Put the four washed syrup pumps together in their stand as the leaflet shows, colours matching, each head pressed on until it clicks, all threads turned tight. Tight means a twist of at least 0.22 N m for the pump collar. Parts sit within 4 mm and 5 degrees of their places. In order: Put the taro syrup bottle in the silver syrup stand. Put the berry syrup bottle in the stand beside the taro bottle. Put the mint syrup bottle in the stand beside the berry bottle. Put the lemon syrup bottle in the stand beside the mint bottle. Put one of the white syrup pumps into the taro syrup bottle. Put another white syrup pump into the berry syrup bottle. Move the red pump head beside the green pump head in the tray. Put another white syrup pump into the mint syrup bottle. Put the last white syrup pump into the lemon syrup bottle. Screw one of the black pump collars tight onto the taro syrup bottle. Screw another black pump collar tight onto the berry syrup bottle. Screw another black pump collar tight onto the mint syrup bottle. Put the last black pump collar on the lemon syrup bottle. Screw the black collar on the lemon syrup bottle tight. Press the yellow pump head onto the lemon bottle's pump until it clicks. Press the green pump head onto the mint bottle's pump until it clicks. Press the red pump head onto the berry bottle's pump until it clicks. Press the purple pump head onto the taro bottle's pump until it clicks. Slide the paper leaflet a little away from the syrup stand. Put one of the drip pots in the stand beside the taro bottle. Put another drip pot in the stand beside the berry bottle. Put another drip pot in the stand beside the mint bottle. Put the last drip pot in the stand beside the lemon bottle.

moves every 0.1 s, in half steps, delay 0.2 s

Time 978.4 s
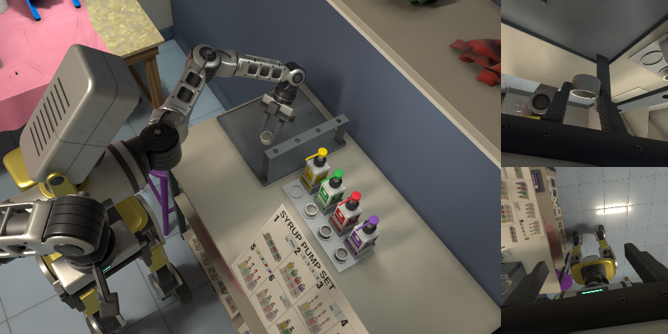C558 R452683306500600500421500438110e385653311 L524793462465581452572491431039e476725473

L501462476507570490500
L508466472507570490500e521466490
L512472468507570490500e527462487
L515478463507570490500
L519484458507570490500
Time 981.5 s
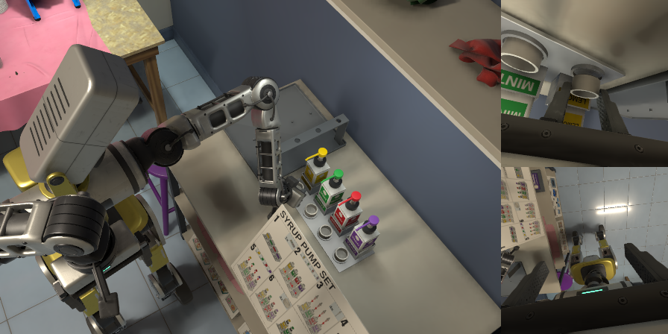C558 R452682306500600500421500438110e385653311 L551818430546571554424500565039e515724447

hold
L500502500
hold
hold
L500502500500500500512
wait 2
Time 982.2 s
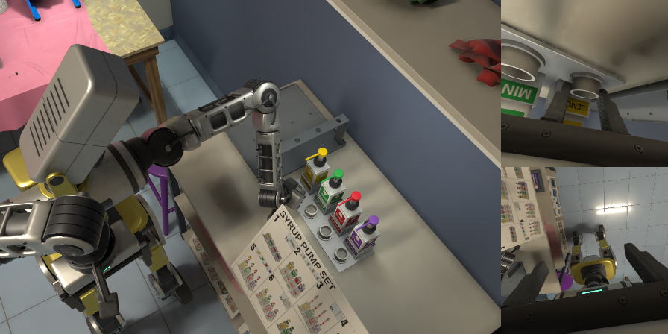C558 R452683306500600500421500438110e385653311 L551820430546570554424500565039e516726446

hold
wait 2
L497494494
L488482485
L482464477499502502500
L484450474497504501500
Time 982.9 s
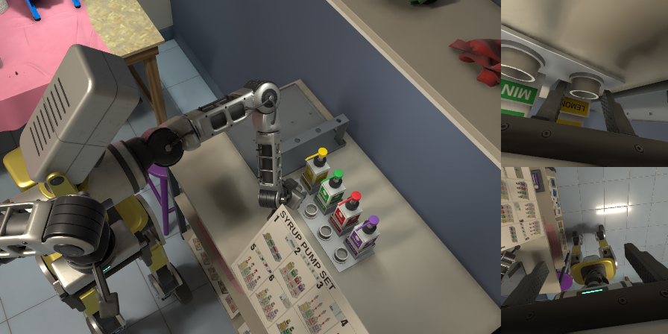C558 R452682306500600500421500438110e385653311 L551820430546570554424500565051e516726446

L491432470493508501500
L497412467489514503500e462458543
L505394464489518508500
L512386463490518511500
L518382460492516512500
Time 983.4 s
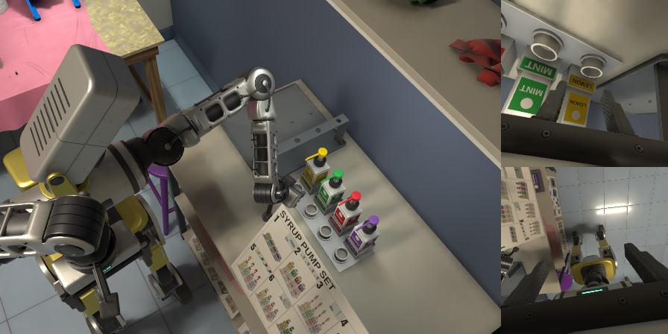C558 R452683306500600500421500438110e385653311 L548805422548574547429502570051e510719452

L524382458492516512500
L524382458494516512500e487504511
L524382458494518511500e502516501
L523390460494516511500
L521404464497514510500
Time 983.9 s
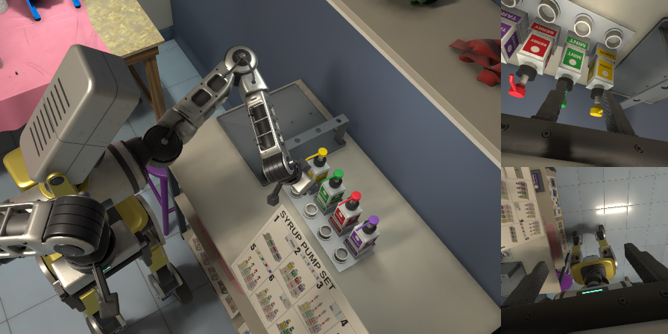C558 R452683306500600500421500438110e385653311 L552773412547582533440501580051e501713460

L517424471498512508500
L513446480498508504500
L506468488499504502500
L504486493
hold
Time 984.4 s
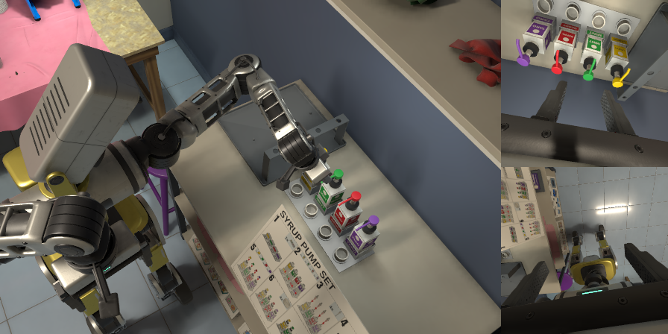C558 R452683306500600500421500438110e384653311 L557750404544586525451500587051e506717456

hold
hold
hold
hold
hold
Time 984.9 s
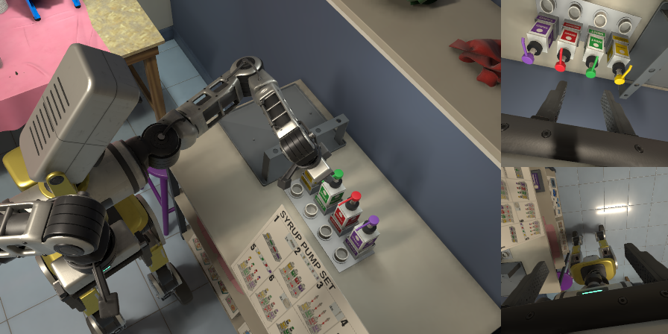C558 R452682306500600500421500438110e384653311 L557748403544586525451500587051e508717455

hold
hold
hold
hold
hold
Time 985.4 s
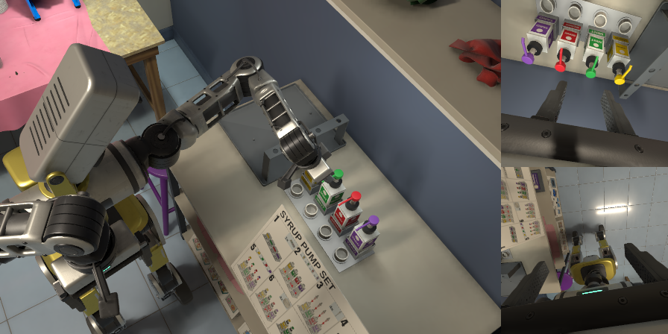C558 R452682306500600500421500438110e384653311 L557748403544586525451500587051e508717455

done
